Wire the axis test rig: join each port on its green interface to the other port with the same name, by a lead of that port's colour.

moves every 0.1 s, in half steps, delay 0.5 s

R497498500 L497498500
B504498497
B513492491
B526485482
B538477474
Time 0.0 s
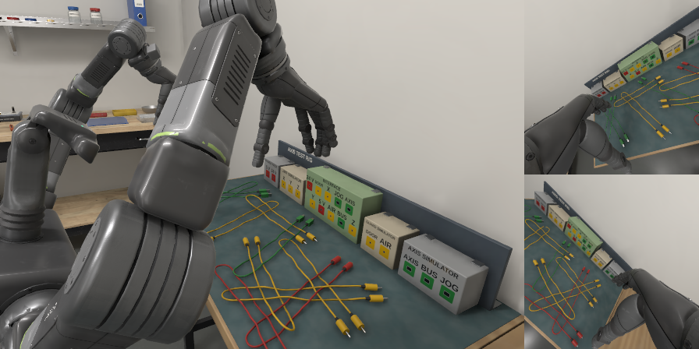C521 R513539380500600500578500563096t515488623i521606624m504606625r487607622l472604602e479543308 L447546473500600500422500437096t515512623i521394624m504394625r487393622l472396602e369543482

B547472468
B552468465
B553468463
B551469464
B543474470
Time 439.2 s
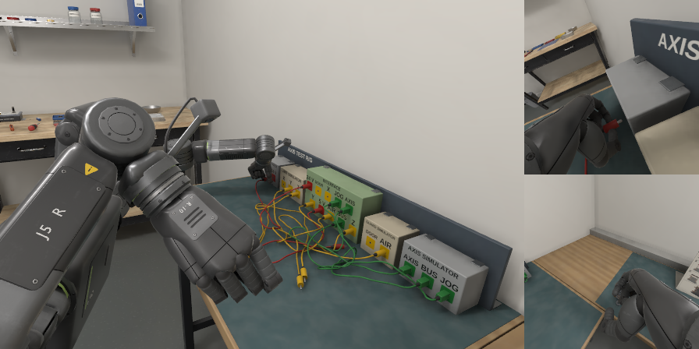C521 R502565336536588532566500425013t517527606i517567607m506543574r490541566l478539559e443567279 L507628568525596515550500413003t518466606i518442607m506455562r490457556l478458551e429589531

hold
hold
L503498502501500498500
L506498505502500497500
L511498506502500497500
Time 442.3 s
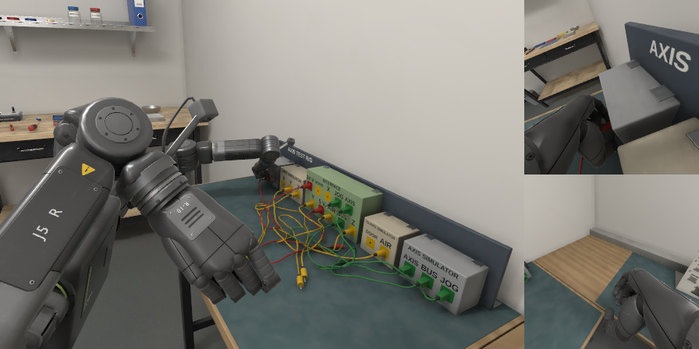C521 R501565336536588532566500425013t517527606i517567607m506543574r490541566l478539559e443568280 L512628572526595516553500415000t514463604i518442607m506455563r490457556l478458551e435589528

hold
L507496500
L500496500t506484492i504519488
L497496500t502494498i501507497
Lt499500500i500501500
Lt500501500i500499500
L498498499t500502499i500499499
Lt500503501i500499499
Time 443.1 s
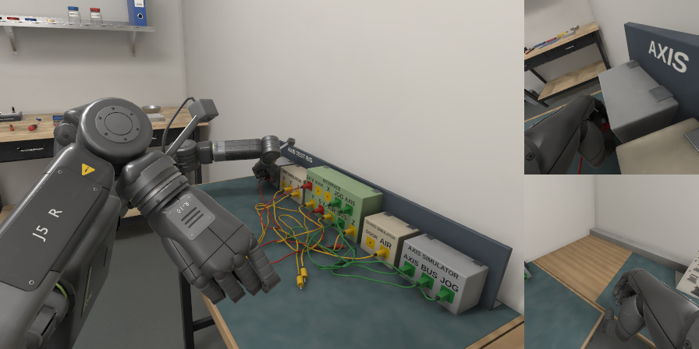C521 R501565336536588532566500425013t517527606i517567607m506543574r490541566l478539559e443568280 L512628572527595517553500415000t512463603i518442608m506455562r490457556l478458551e435589528

L496494499t501505501i500496499m500501502r500501501l500501501
L491482495t504507503i500496499m500501506r500501502l501502503
L482470491t505506502i500497500r500502506l501502505
L466462482i499497500m500500506r500501504l500500504
L454462475m500500506l500500503
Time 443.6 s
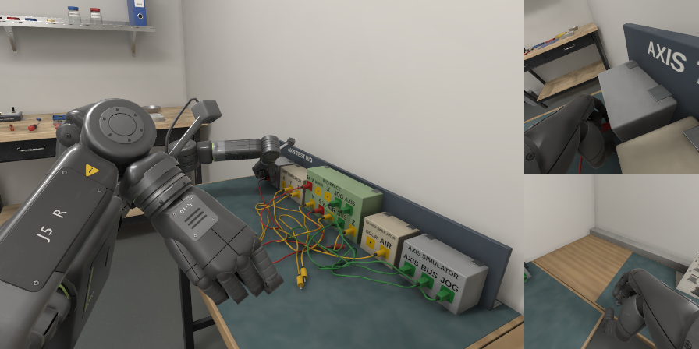C521 R502565336536588532566500425013t517527606i517567607m506543574r490541566l478539559e443568279 L512628572527595516552500414003t512465603i518439609m506455562r490457556l478458551e434589529

L451466472r500500502
L456474476m500500503l500500502e461494515
L472486484r500500502
L488494493r500500502l500500502
Lm500500501r500500502
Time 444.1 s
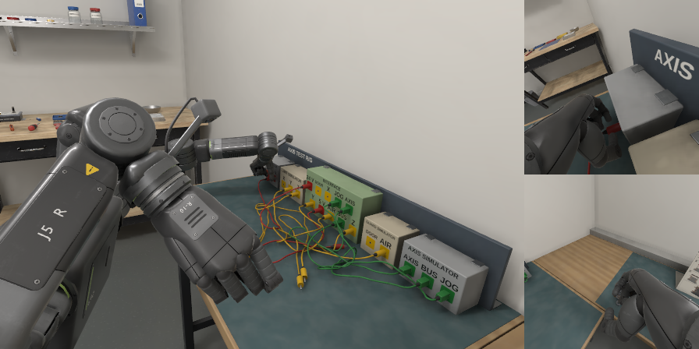C521 R502565336536588532566500425013t517527606i517567607m506543574r490541566l478539559e443568279 L509624570526595516552500414013t516473606i518434608m506456569r490459561l479460555e431588531

Lr500500502
hold
Lr500501501l501501501
Lr500501501
hold
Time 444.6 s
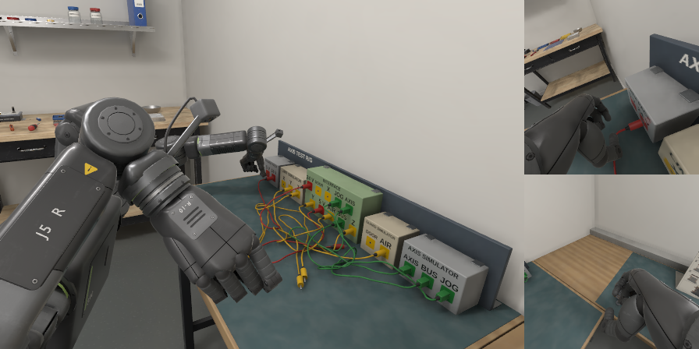C521 R502565336536588532566500425013t517527606i517567607m506543574r490541566l478539559e443567279 L500619566527595516552500414014t517473606i517433608m506456573r490459563l478460558e423587534

hold
L515504507502500497500t500499500i500501500
L532512514505502494500t501496499i501504499m500500498r500500499l500499498
L543524520505502494500t500499500i500501500m500501500r499500500l500499500
L539530518505502494500t501496499i501504499m500500499r500500499l500500499
L529532512504502495500t500501501i500499501m500500501r500500501l500500501
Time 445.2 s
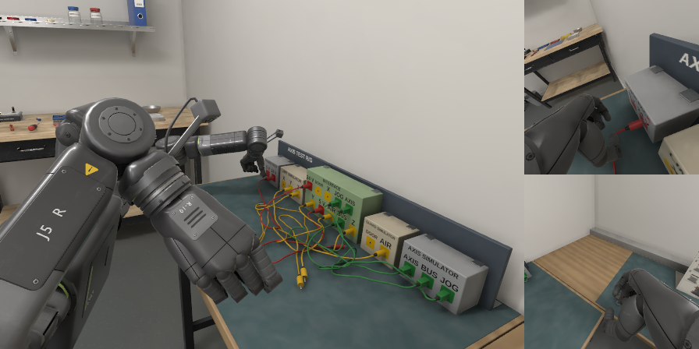C521 R502565336536588532566500425013t517527606i517567607m506543574r490541566l478539559e443567279 L501619566526595516552500414014t517473606i517433608m506456574r490460566l479461560e423587533

L514526508
L503514502
L500504500t500501500
hold
Lt500497500i500503500
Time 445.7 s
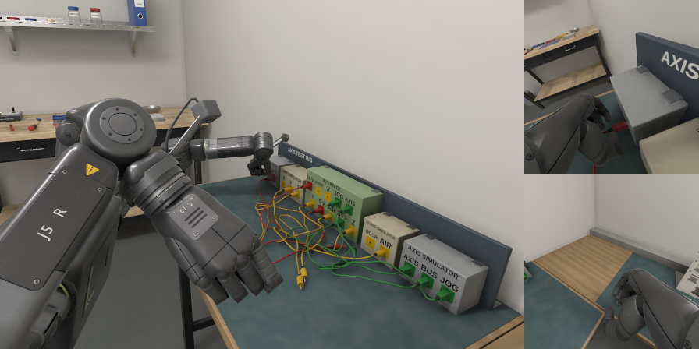C521 R502565336536588532566500425013t517527606i517567607m506543574r490541566l478539559e443567279 L509625569530593519551501414009t517470606i518436607m507456573r490460565l479461559e428588532

Lt500495500i500505500
Li500505500
Li500506500
Li501506500
Lt501500499i501504498
Lt501491494i502510493m500500498r500500497l500500498
